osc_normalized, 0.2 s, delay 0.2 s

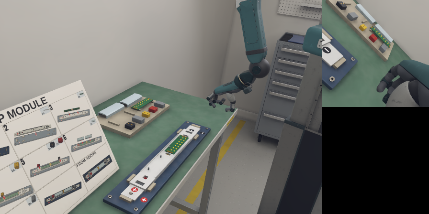R 121 -346 74, -4 0 -100, 20 -98 -1, 25, tips 16 19 107, 17 74 107, 6 44 74. Base. Camera 1167 174 606, -71 -56 -43, -65 75 9

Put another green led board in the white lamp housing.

[0.090, -0.238, 0.007, -0.002, -0.009, 0.021, 0.48, 0.000, 0.000, 0.000, 0.000, 0.000, 0.000, 0.000, 0.000, 0.000, 0.000, 0.000, 0.000]
